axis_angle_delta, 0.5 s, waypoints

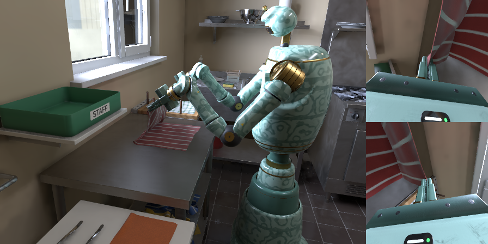R 618 -71 1073, 81 0 -59, 59 -1 81, 2. L 625 215 1055, 81 -1 -59, -59 0 -81, 2. Base. Camera 205 1318 1413, 22 -91 -34, -97 -24 3

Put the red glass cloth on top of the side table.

right position: -12.7 0.1 -12.9; rotation: 0.03 1.00 -0.05 3.4; gripper: 0.0
left position: -11.2 0.1 -11.6; rotation: -0.04 1.00 0.02 3.3; gripper: 0.0
base: 0.0 0.0 0.0
